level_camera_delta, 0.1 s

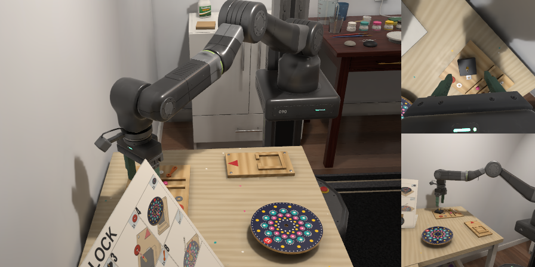R -155 597 790, 0 100 1, -73 0 69, 76. Camera 686, -2 51 86, 100 3 0

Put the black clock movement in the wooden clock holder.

R501504498499498500500
